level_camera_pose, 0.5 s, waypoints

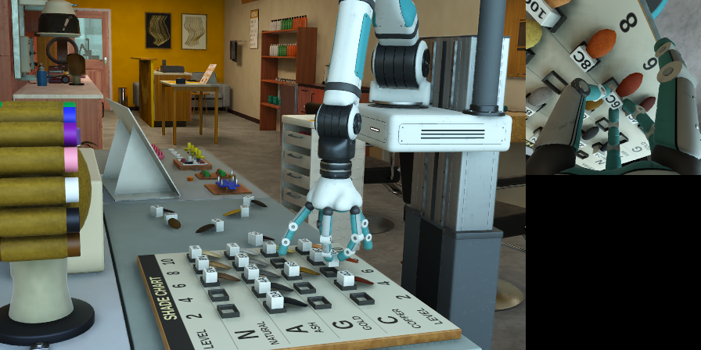R 142 370 1208, 0 100 1, 28 1 -96, 28, tips 0 -21 145, 90 -29 145, 13 18 145, -13 18 145, -90 -29 145. Base. Camera 433, 0 18 98, 100 -2 0
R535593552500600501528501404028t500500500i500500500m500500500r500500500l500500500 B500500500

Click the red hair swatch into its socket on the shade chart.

R535593552500600500528500404013t500527482m486478485r515478484
